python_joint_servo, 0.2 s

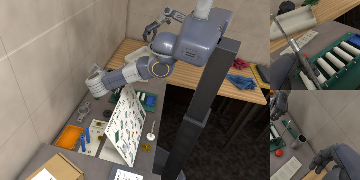R joints 91 77 -80 92 105 -75 -48, 422 -401 1157, 0 1 -100, 71 70 0, 27, tips 15 26 124, 24 68 126, 6 68 125, -10 40 66, -22 39 60. L joints 21 58 -97 56 113 -58 -61, 434 -6 921, -33 -4 -94, -5 100 -3, 45, tips 15 -17 124, 24 -77 125, 7 -77 125, -10 -40 66, -21 -39 60. Torso joints 756. Base. Camera -123 825 1744, 34 -69 -63, -85 -52 10
right.servo_j([1.593, 1.351, -1.393, 1.604, 1.825, -1.301, -0.830])
right.gripper.move(0.027)
right.move_thumb(0.015, 0.026, 0.124)
right.move_index(0.024, 0.068, 0.126)
right.move_middle(0.006, 0.068, 0.125)
right.move_ring(-0.010, 0.040, 0.066)
right.move_little(-0.022, 0.039, 0.060)
left.servo_j([0.364, 1.009, -1.697, 0.975, 1.966, -1.020, -1.069])
left.gripper.move(0.045)
left.move_thumb(0.015, -0.017, 0.124)
left.move_index(0.024, -0.077, 0.125)
left.move_middle(0.007, -0.077, 0.125)
left.move_ring(-0.010, -0.040, 0.066)
left.move_little(-0.021, -0.039, 0.060)
torso.move(0.756)
base.move(0.000, 0.000, 0.000)

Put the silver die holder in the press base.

right.move_thumb(0.015, 0.025, 0.124)
right.move_little(-0.021, 0.039, 0.060)
left.servo_j([0.464, 1.030, -1.728, 1.108, 1.903, -0.911, -0.889])
left.gripper.move(0.086)
left.move_thumb(0.015, 0.005, 0.124)
left.move_index(0.024, -0.098, 0.125)
left.move_middle(0.007, -0.098, 0.125)
left.move_ring(-0.010, -0.040, 0.065)
